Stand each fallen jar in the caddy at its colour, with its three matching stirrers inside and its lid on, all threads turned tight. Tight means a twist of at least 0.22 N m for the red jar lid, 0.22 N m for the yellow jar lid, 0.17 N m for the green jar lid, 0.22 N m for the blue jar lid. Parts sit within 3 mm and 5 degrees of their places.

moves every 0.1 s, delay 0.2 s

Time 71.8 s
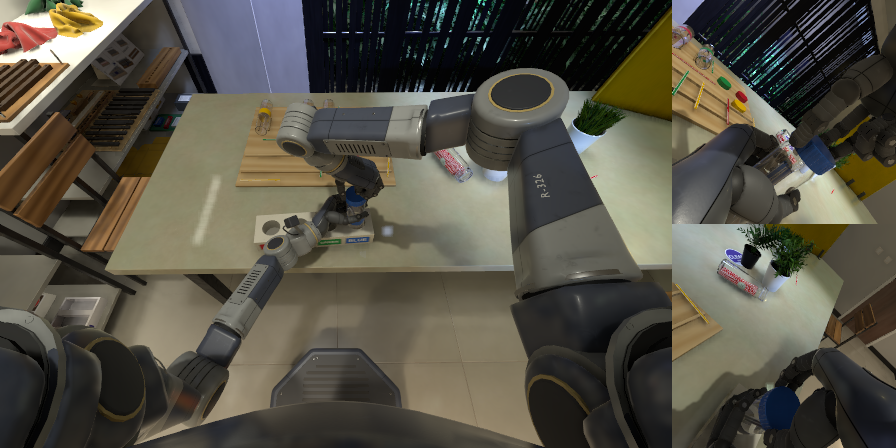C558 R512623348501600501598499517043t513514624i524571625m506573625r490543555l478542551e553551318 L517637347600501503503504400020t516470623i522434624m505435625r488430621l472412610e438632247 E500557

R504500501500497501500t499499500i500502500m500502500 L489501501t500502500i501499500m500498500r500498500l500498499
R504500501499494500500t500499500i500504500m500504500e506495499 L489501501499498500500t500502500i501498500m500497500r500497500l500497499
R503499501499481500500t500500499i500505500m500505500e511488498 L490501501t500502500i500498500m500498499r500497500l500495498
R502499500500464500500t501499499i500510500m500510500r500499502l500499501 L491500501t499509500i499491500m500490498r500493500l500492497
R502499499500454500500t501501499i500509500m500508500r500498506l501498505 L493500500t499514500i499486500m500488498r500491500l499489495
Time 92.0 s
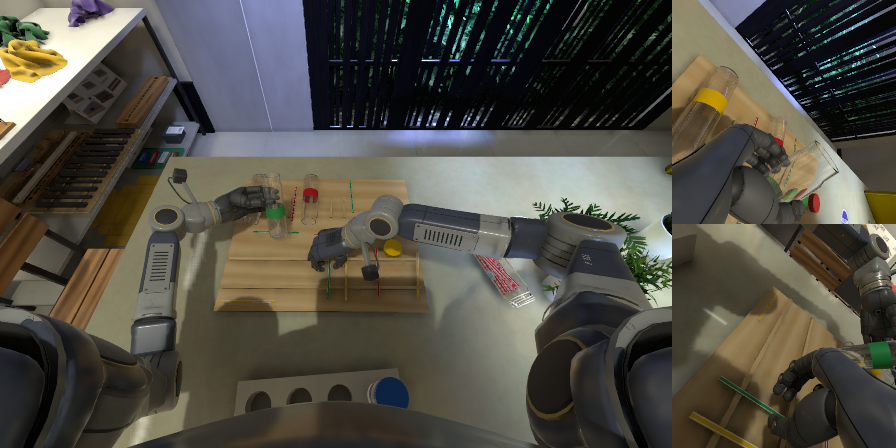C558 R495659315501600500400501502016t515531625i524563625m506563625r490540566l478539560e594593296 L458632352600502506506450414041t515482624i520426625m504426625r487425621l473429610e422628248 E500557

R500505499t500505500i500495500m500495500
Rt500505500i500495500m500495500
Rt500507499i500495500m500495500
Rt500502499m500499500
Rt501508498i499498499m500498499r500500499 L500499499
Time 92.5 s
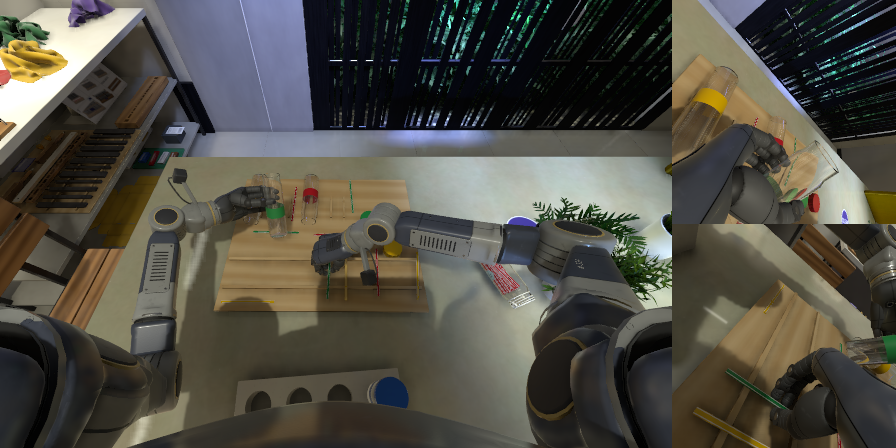C558 R495662316500600500400500502004t515537625i524556626m506556626r490540566l478539560e593595295 L458632352600502506506450414041t515482624i520426625m504426625r487425621l473429610e422628248 E500557

Rt501512496i498497498m500496497r500500497l501500498
Rt501516495i498496498m499495497
Rr500500497l501500497
Ri499495498r500500497
Rm500495498l501500498
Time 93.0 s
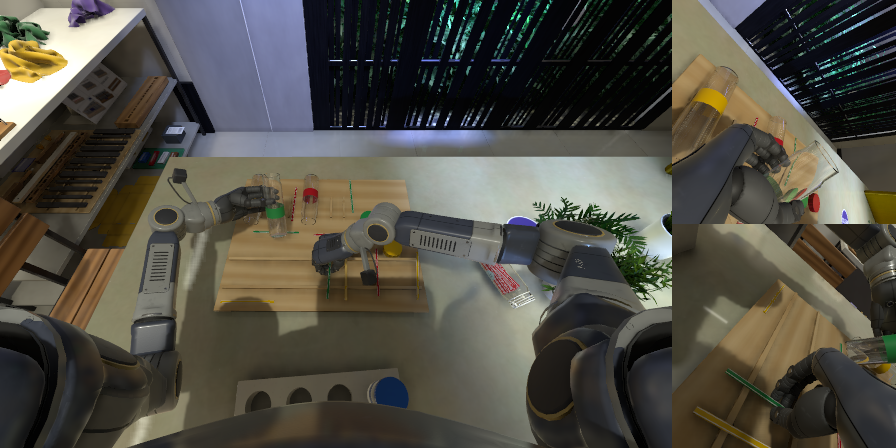C558 R495662316501600500400501502002t515538625i523555625m506555625r490540564l479539558e593594295 L458632352600502506506450414041t515482624i520426625m504426625r487425621l473429610e422628248 E500557

R499498500501500501500r500500497l501500498
R498478502502500501500e503489505
R497457507505500500500i499494498r500500497l500500498e504478511
R492449518511500500500e500474516
R487450529517500500500r500501497l500500498e494477517
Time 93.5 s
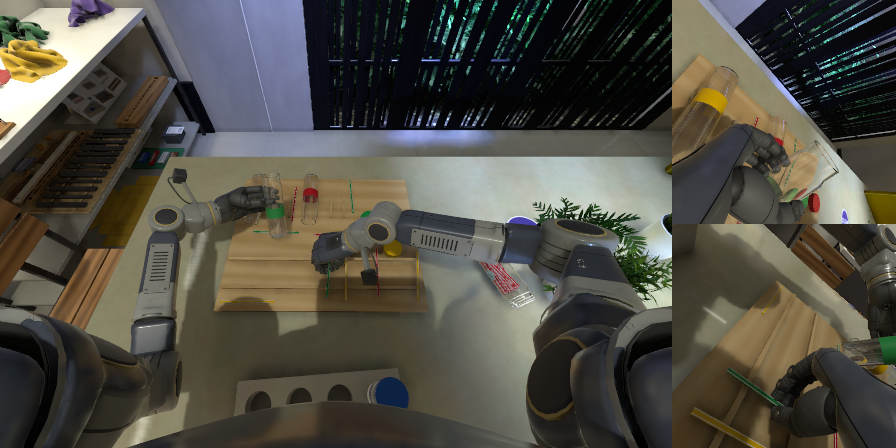C558 R495658316500600501400500502002t515539625i523556625m506555625r490540560l479539555e594593296 L458632352600502506506450414041t515482624i520426625m504426625r487425621l473429610e422628248 E500557

R484453537521500500500e490478517
R484456540522500501500e488479516
R483457540523500501500r500501499l500501499e487482515
R483458540524501501500e485484514
R484458540524501500500e485487512
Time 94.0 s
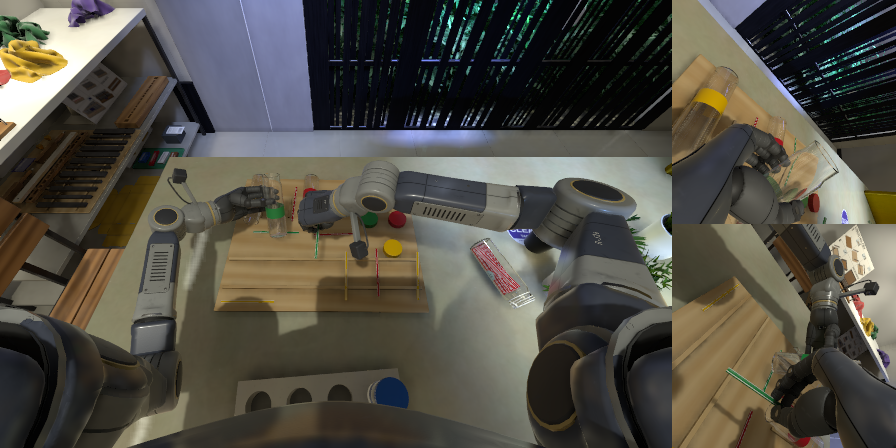C558 R486629336499593536400498502002t515539625i524556625m506555626r490541557l479540552e589578306 L458632351600502506506450414041t515482624i520426625m504426625r487425621l473429610e422628248 E500557

R484458540523500500500r499501499l500501499e483488511
R483458540523500501500e483490510
R482460540523500501500e482493509
R475467534521500500500e474498510
R466477525517500500500e464502511
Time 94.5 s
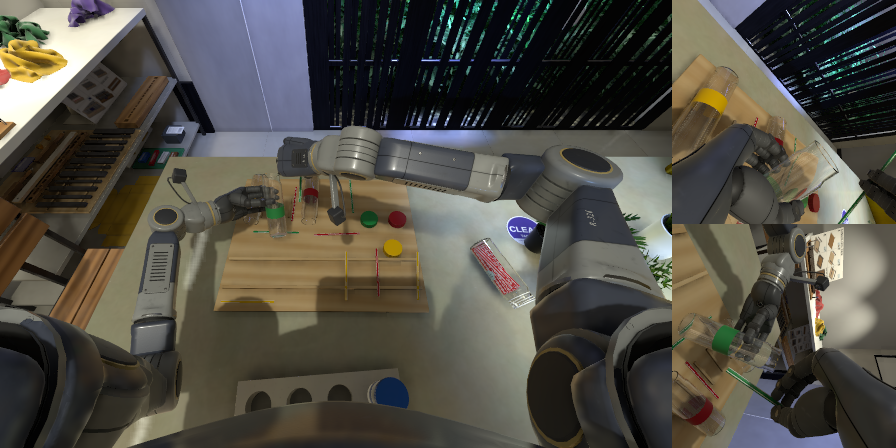C558 R476605360498569573400496501002t515539625i524556625m506555626r490542556l478541551e579571312 L458632351600502506506450414041t515482624i520426625m504426625r487425621l473429610e422628248 E500557

R463491511511500501500e462505509
R466503500
R480505496
R495502497
hold
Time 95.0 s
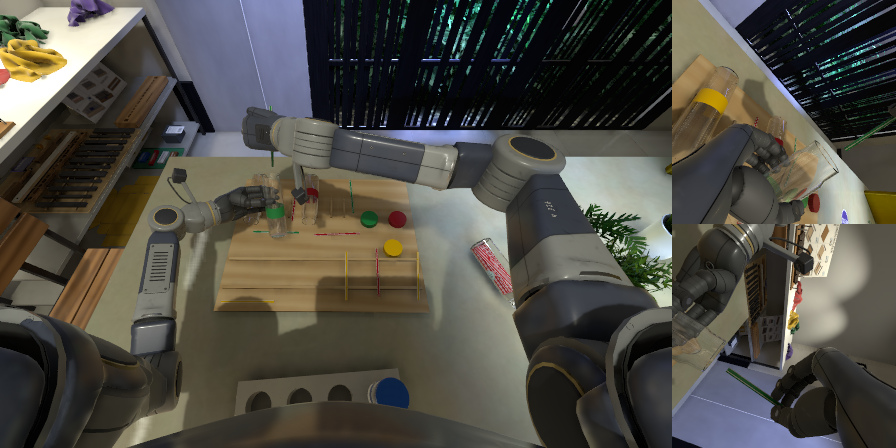C558 R459598369498552585400495501002t515539625i524556625m506555626r490542556l478541551e563572316 L458632351600502506506450414041t515482624i520426625m504426625r487425621l473429610e423628248 E500557

hold
hold
hold
R503517491
R505533484
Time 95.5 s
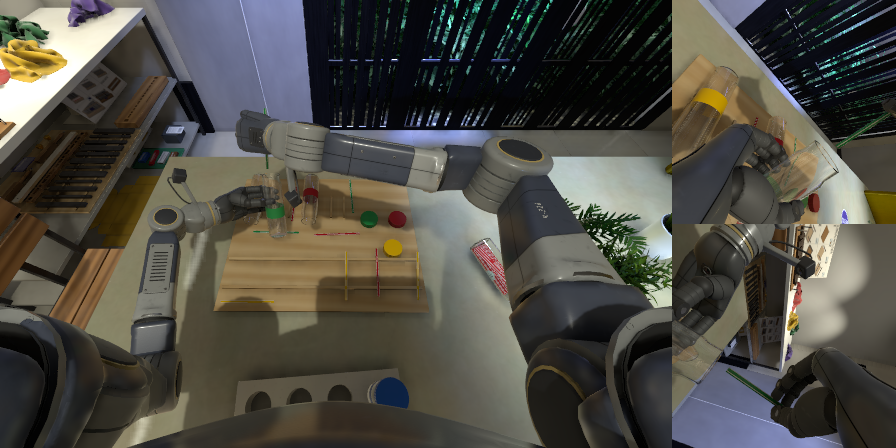C558 R458598369498552585400495501002t515539625i524556625m506555626r490542556l478541551e563573316 L458632351600502506506450414041t515482624i520426625m504426625r487425621l473429610e423628248 E500557

R504533482
R501525484
R500514489t500513495m500494497r500501500
hold
hold
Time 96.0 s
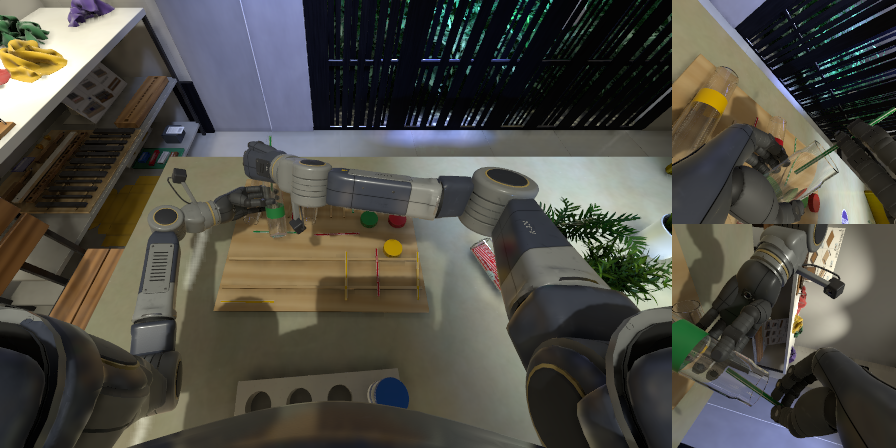C558 R459613362498552585400495500002t515539625i524556625m506555626r490542556l478541551e564585312 L458632351600502506506450414041t515482624i520426625m504426625r487425621l473429610e422628248 E500557

hold
Rt500511496i499497499m499496498
Rt500498501i501511503m498488490
Rt500478503i498529503m498485475r500499502l500500501
Rt499464502i496538501m499488460r500498506l500500503
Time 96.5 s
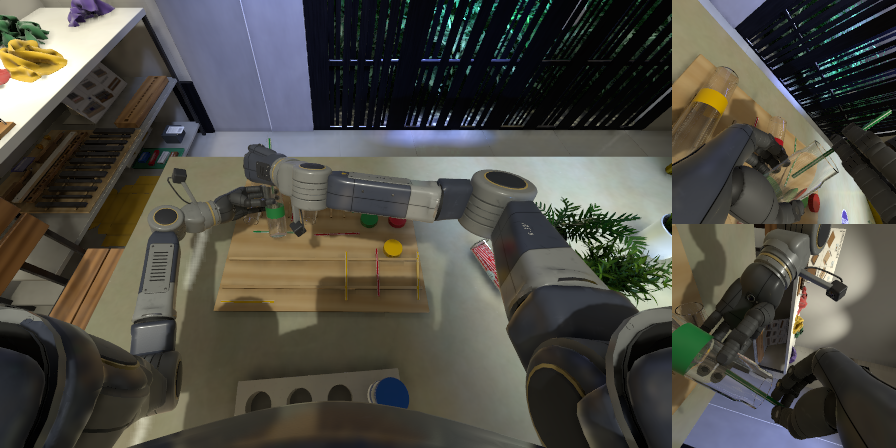C558 R459613362498552585400495501003t514539625i523558626m506555624r490543556l478541551e564585312 L458632351600502506506450414041t515482624i520426625m504426625r487425621l473429610e423628248 E500557

Rt499462499i493537497m501496458r500498508l501498506
Rt501467496i494524495l501499504
Ri495512496r500499505
Rr500500502l500500502
Rr500500502 Li501520496m500511497r500504500l499502499
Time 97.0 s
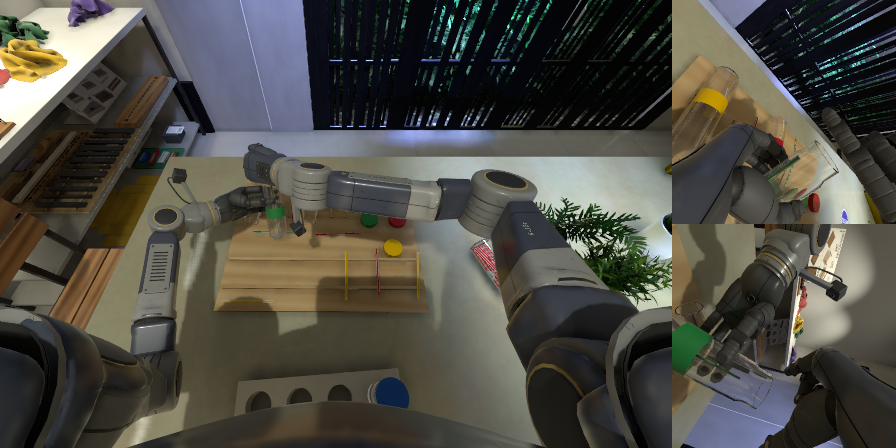C558 R459613362498552585400495501066t515492624i516602625m506543575r490541564l479540556e564585312 L458632351600502506506450414041t515482624i520426625m504426625r487425621l473429610e423628248 E500557

hold
Rl500500502
hold
B500500504
Rl501499501 B499500516
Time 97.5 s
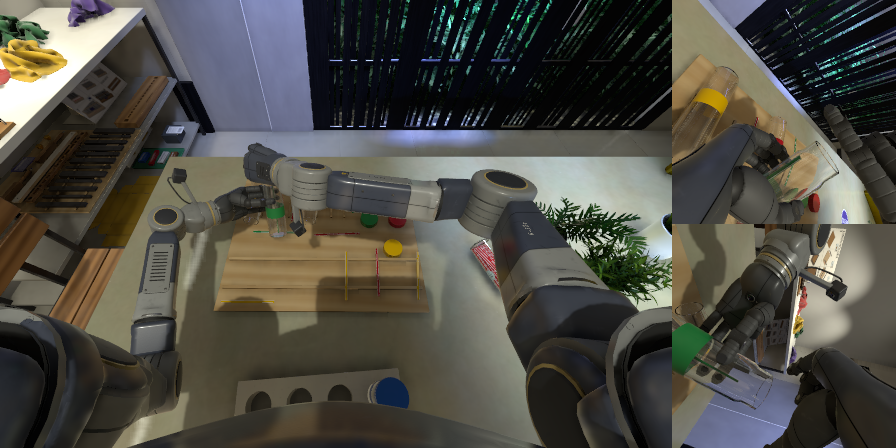C558 R459613362498552585400495501070t515488623i515603625m506543575r490540566l478540559e564585312 L458632351600502506506450414041t515482624i522426626m504426626r487425622l472429609e423628248 E500557

B497500533
B496500548
Lt501462487i499520495r501505499l501503500 B496500558
B495500564
B495500565
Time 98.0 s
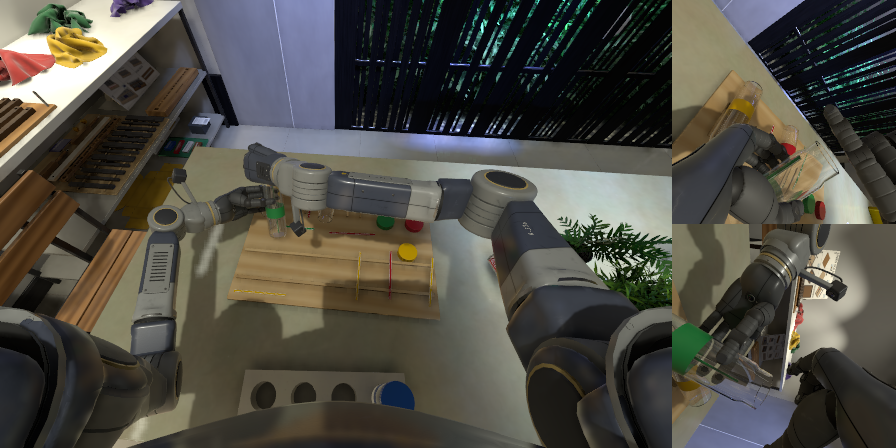C558 R459613362498552585400495500070t515488623i515603625m506543575r490540567l479539560e564585312 L458631351600502506506450414041t515482624i522426626m504426626r487425622l472429609e423628248 E500557

B496500561
B496500552
B497500540
B498500524
hold
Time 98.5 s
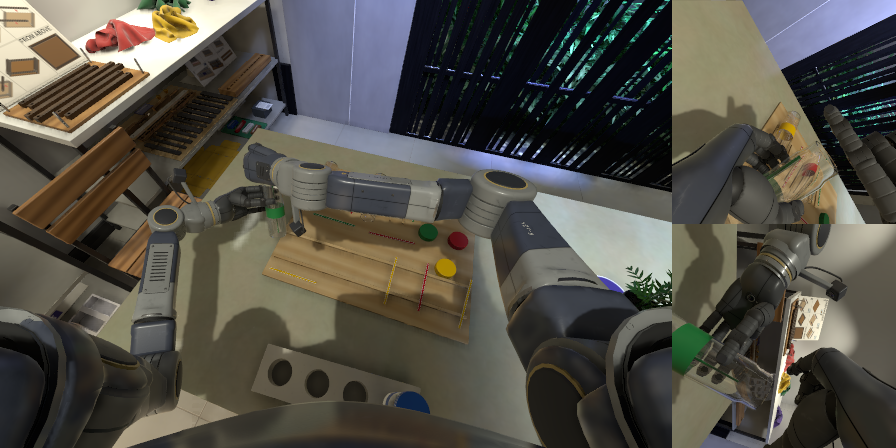C558 R459613362498552585400495501070t515488623i515603625m506543575r490540567l479539560e564585312 L458632351600502506506450414041t515482624i522426626m504426626r488425622l473429609e423628248 E500557

hold
hold
hold
hold
hold
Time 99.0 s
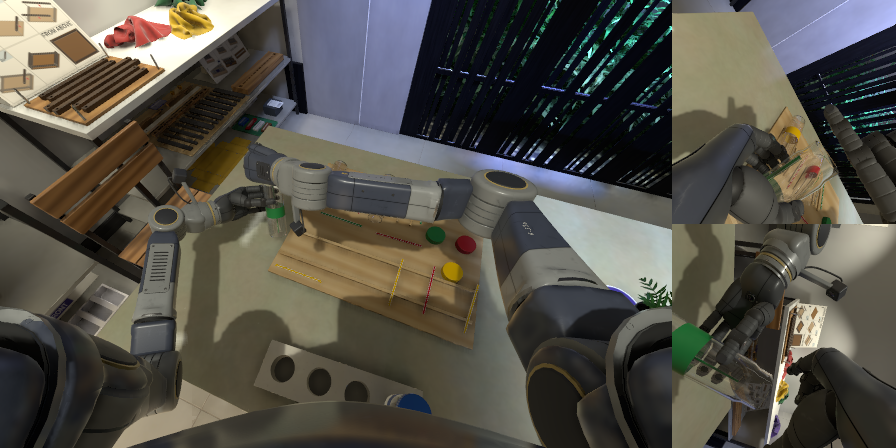C558 R459613362498552585400495501070t515488623i515603625m506543575r490540567l479539560e564585312 L458632351600502506506450414041t515482624i522426626m504426626r488425622l473429609e422628248 E500557

R501499499
hold
Lt502462487r500505499
hold
Rt500506502i500497501
R501492503t500515501i500489501
R502484507t500515500i500488500
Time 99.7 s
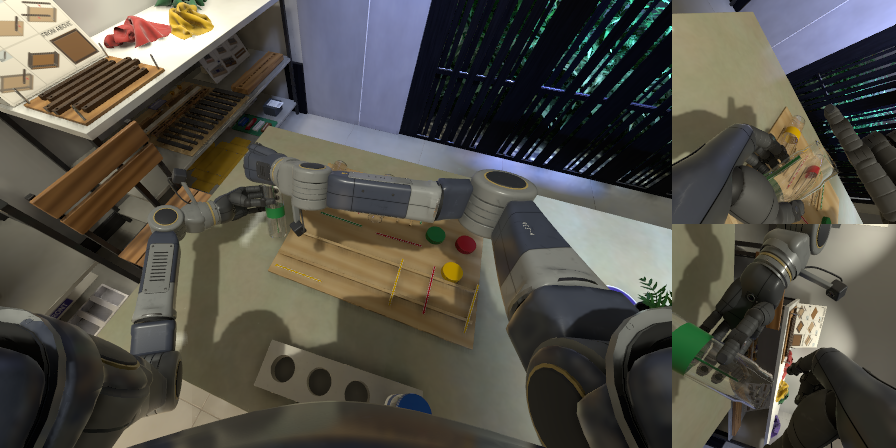C558 R459613362498552585400495501069t515489623i515602625m506543575r490540567l479539560e564585312 L458632351600502506506450414041t515482624i522426626m504426626r488425622l473429609e423628248 E500557

R519484508500501501500i500490497
R541489506499503502500t500507494i500491489
R545497503496510506500t501510487i501488482 L500499499
R536506499492519511500t501511484i501489485e513524486 L499499499
R523513496490524513500t501510487i501490492 L496499500
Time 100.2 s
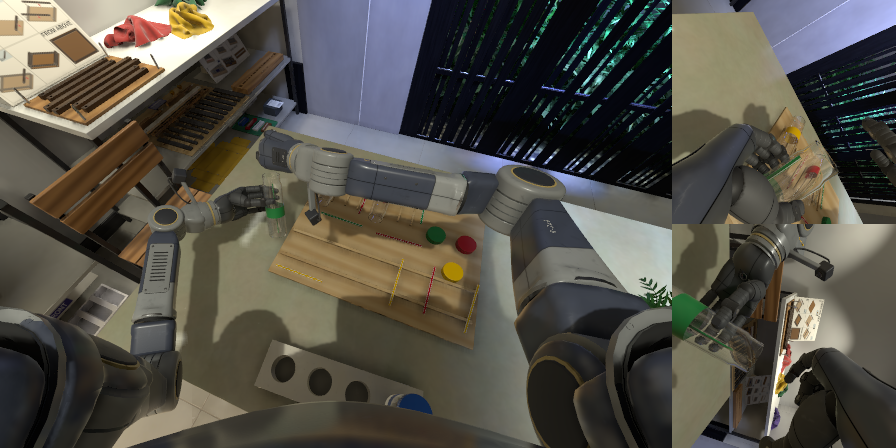C558 R473607366502554584401491508039t516509619i515582616m506543575r490540567l479539560e575584310 L458632351600502506506450414041t515482624i522426626m504426626r488425622l473429609e422628248 E500557

R515515496490526513500t501511493i501490498 L495499500
R512516495490526514500t500510498i501488500 L496499500
R513516495490526514500t501511499i501495500 L496499500
R515516496490525514500i501495500e484519491 L497499500
R515516496490525513500t501505500e485515492 L498499500
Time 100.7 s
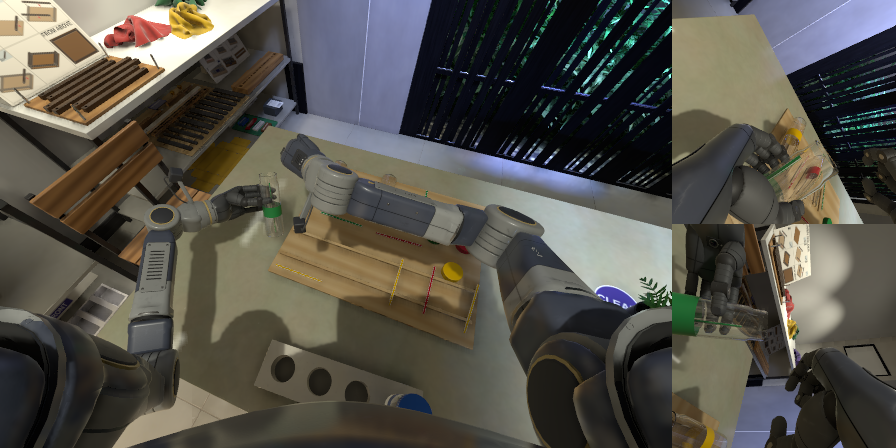C558 R483616364521573565421473555015t517525607i517566608m506543574r490540567l479539560e570600303 L456631352600502506506450414041t515482624i522426626m504426626r488425622l473429609e421627249 E500557

R514516496490525513500t500499500i500499500e484513492 L498499499
R514516496491525514500t499497499i500497499m500500499r500500499l500500499e485512493 L497499499
R515516496491525514500t500501500i500499500m500501500 L497499500
R516516496490525513500t500500499i500498499 L497499500
R516516496490525513500t500500501i500500501 L498499500
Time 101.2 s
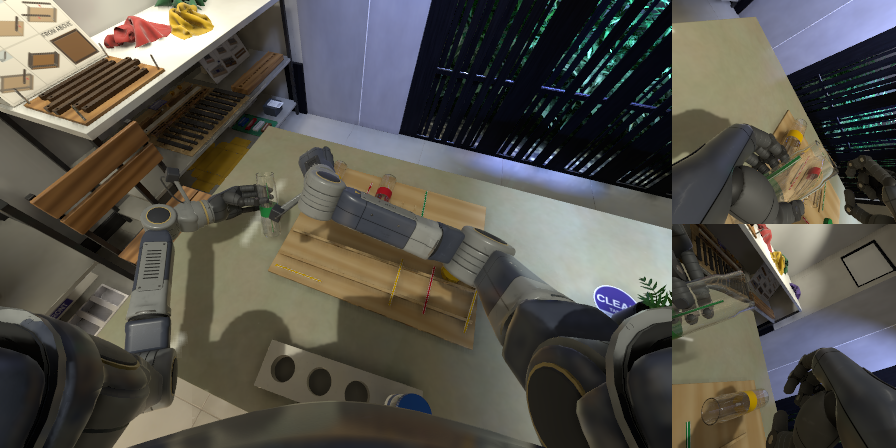C558 R491626361524589538464472589011t517528606i518563607m506543574r490540566l479539559e562608298 L454631352600502506506450414041t515482624i522426626m504426626r488425622l473429609e420627249 E500557

R516516496490525514500t500499500i500499500 L498499499
R516516496490525514500t500503499i500497499m500500499r500500499 L498499499
R516517496490525513500t500501500i500499500m500499500r500500501l500500501 L498499499i498520494l502502500
R515523496491523512500t500502499i500498499m500500499r500500499l500501500e497505494 L499499499
R514531497492520511500t500501501i500501501m500500501r500500501l500500501 L498499500
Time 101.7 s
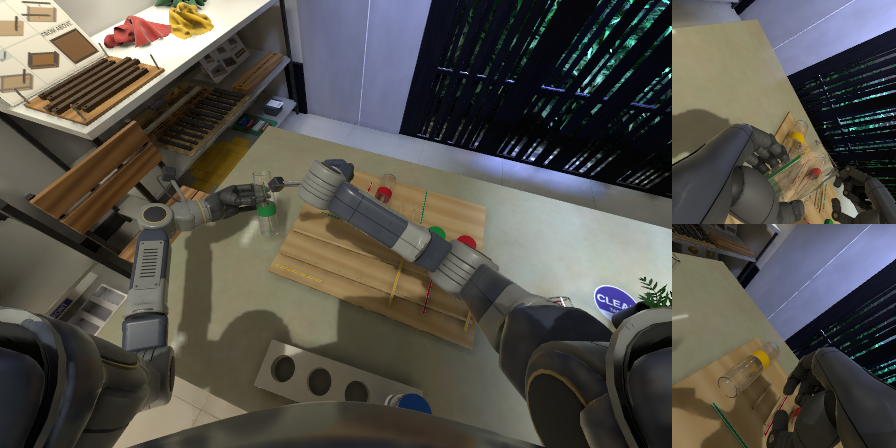C558 R499635359512598512511486598008t517530606i518562607m506544574r490540565l479539559e558612294 L452631353600502506506450414041t515482624i522426626m504426626r488425622l473429609e420627249 E500557

R510534498495513507500
R504534498498505503500 Ll500501500
R501522498499501501500
R501507499
hold
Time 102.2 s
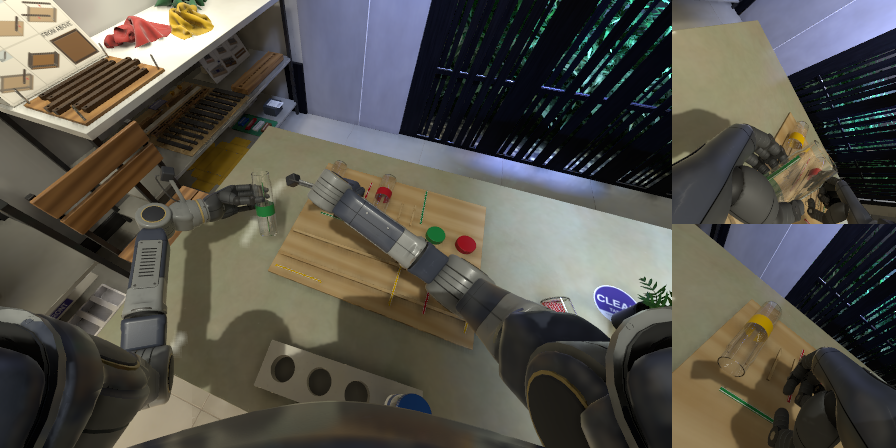C558 R503652357500600500536500593007t517531606i518563608m506543574r490540566l478539560e557618288 L452631353600502506506450414041t515482624i520426625m503426626r487425622l474429609e419626250 E500557

hold
R501517499501500500500
R502534499
R502534499
R501524499 Lm501512497l499501500
R501512499
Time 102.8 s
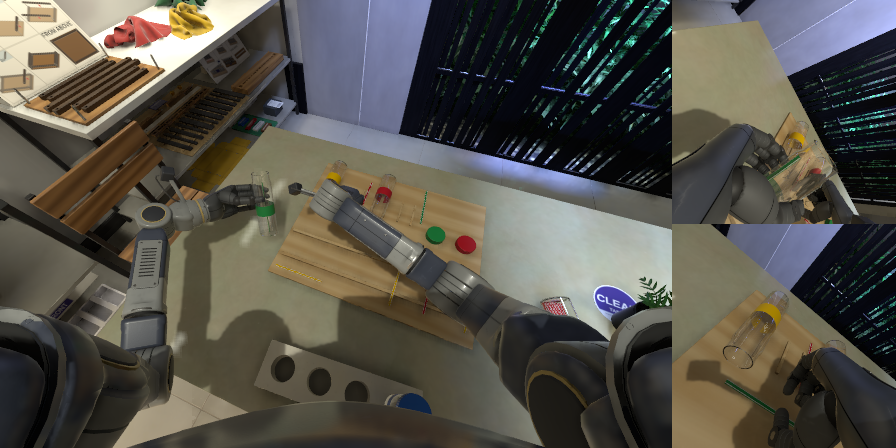C558 R503662357500600500536500593007t517531606i518563608m506543574r490540566l478539560e557620285 L452631353600502506506450414041t515482624i520426625m503426626r487425622l473429609e419626250 E500557

R501503499
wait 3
R500500499
R500501499
hold
hold
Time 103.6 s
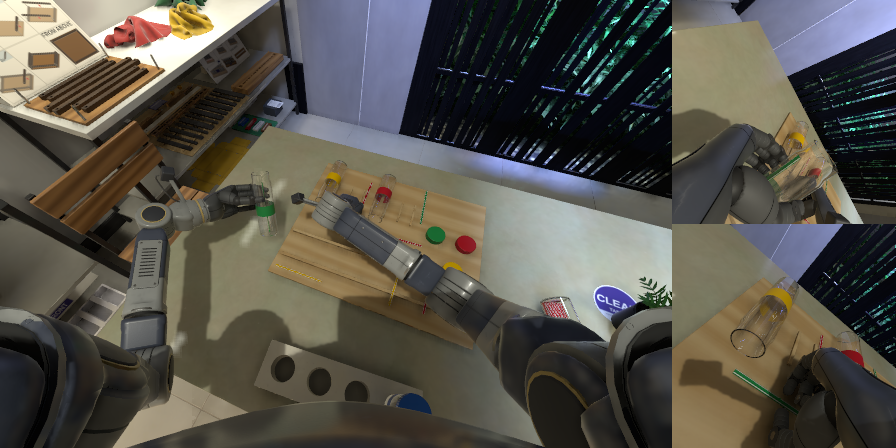C558 R503667358500600501536500593007t517531606i518563608m506543574r490540566l478539560e557621284 L452631353600502506506450414041t515482624i520426625m504426626r487425622l473429609e419626250 E500557

R501501499
hold
Ri499501500
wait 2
Rt500505500i500496501
R501501499
hold
Ri500495500 Lt501462486i501520495l499502500
Ri500495500
Rt500498500i500495500
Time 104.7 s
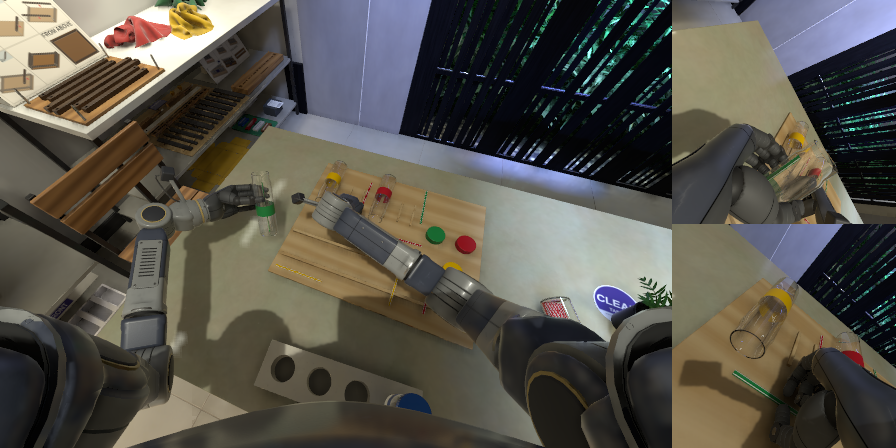C558 R504667358500600501536499593001t517536606i518561608m506543574r490540566l478539560e557621284 L452631353600502506506450414041t515482624i520426625m504426626r487425622l473429609e419626250 E500557

Rt500496500i500495500
Ri500495500
Ri500495500
Ri501495500
Rt501502499i501498498m500500499r500500499l501500499
